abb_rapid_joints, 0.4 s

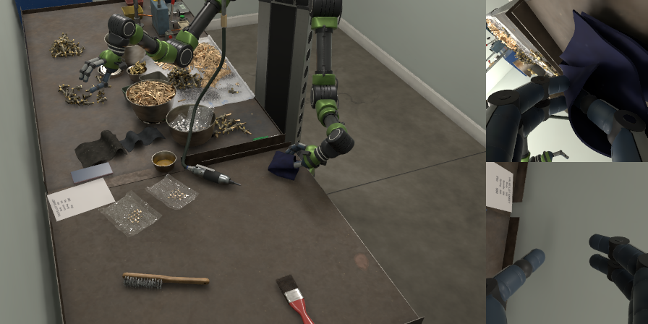R joints 14 52 83 0 -108 0, 827 -408 355, 89 -22 -39, 38 -9 92, 45, tips 0 -32 145, 12 31 146, -12 31 146. L joints 26 26 75 45 -101 -160, 554 272 64, -32 -84 -43, 80 -1 -59, 0, tips 0 8 145, 12 -6 143, -12 -5 143. Torso joints 511. Camera 2031 684 1286, -71 -29 -64, -40 92 2
T_ROB_R: MoveAbsJ [14.1,52.3,82.8,-0.1,-108.0,-0.2], vmax, fine, tool0;
T_ROB_R: g_MoveTo 45.4;
T_ROB_R: Set_thumb [0.0,-31.7,145.4];
T_ROB_R: Set_index [11.5,30.8,146.4];
T_ROB_R: Set_middle [-11.5,30.8,146.4];
T_ROB_L: MoveAbsJ [26.2,26.1,75.4,45.5,-100.6,-160.0], vmax, fine, tool0;
T_ROB_L: g_MoveTo 0.0;
T_ROB_L: Set_thumb [0.0,8.2,144.8];
T_ROB_L: Set_index [11.5,-6.1,143.3];
T_ROB_L: Set_middle [-11.5,-4.8,142.8];
Set_torso [511.0];

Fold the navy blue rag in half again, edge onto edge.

T_ROB_R: g_MoveTo 45.7;
T_ROB_R: Set_thumb [0.0,-31.8,145.4];
T_ROB_R: Set_index [11.5,30.5,146.6];
T_ROB_R: Set_middle [-11.5,30.5,146.6];
T_ROB_L: MoveAbsJ [24.7,27.9,73.3,39.7,-103.5,-154.2], vmax, fine, tool0;
T_ROB_L: Set_thumb [0.0,-0.1,141.3];
T_ROB_L: Set_index [11.5,0.2,140.3];
T_ROB_L: Set_middle [-11.5,0.6,140.4];
